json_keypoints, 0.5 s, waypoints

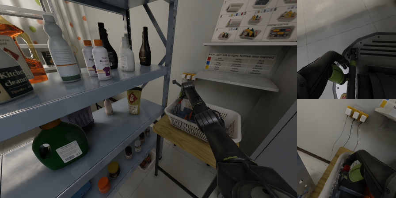R 633 -651 867, 30 6 -95, 38 -92 6, 12, tips 15 33 124, 24 59 124, 7 62 125, -10 43 56, -22 42 51. L 61 180 319, -30 -48 -82, -73 -43 52, 17, tips 15 -30 124, 23 -62 125, 6 -63 125, -10 -41 66, -21 -39 60. Base. Head -29 29. Camera 100 -46 1286, 77 -42 -48, -48 -88 0
{"right": {"points": [597.6, -657.5, 981.0, 627.0, -635.6, 865.6, 639.1, -665.4, 867.5], "thumb": [14.5, 33.2, 124.3], "index": [23.6, 59.0, 124.4], "middle": [6.7, 61.9, 125.1], "ring": [-10.1, 43.4, 55.8], "little": [-21.9, 41.9, 50.9]}, "left": {"points": [97.7, 237.5, 418.2, 47.6, 172.0, 329.1, 75.1, 188.2, 309.5], "thumb": [15.0, -30.4, 124.1], "index": [23.4, -62.4, 125.5], "middle": [5.8, -63.1, 125.2], "ring": [-9.7, -40.7, 66.2], "little": [-21.0, -38.7, 59.9]}, "base": [0.0, 0.0, 0.000], "head": [-0.499, 0.498]}

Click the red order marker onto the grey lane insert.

{"right": {"points": [596.7, -656.9, 974.2, 628.2, -640.5, 859.1, 635.9, -659.4, 860.3], "thumb": [15.8, 55.9, 115.7], "index": [21.9, 50.5, 121.7], "middle": [5.7, 47.9, 118.1], "ring": [-10.3, 43.1, 55.6], "little": [-21.5, 41.7, 51.1]}, "left": {"points": [97.6, 237.4, 418.3, 47.7, 171.8, 329.1, 75.1, 188.0, 309.6], "thumb": [15.0, -30.5, 124.1], "index": [23.4, -63.0, 125.5], "middle": [5.8, -63.5, 125.3], "ring": [-9.7, -40.7, 65.8], "little": [-20.8, -38.6, 59.9]}, "base": [0.0, -0.2, 0.000]}
